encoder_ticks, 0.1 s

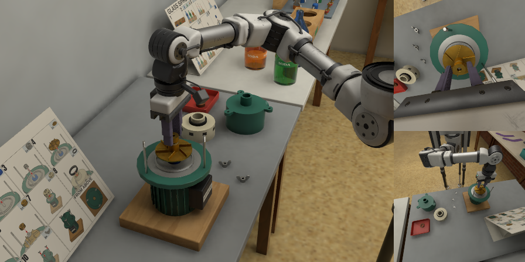R joints 37 103 -76 106 -74 99 -107, 684 142 245, 0 1 -100, 2 100 1, 36. Torso joints 592. Base. Camera 296 899 845, 33 -75 -57, -92 -39 -1
2472,3218,1179,3251,1210,3172,826,36,592,0,0,2048

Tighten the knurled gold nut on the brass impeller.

2470,3221,1177,3249,1213,3175,502,36,592,0,0,2048
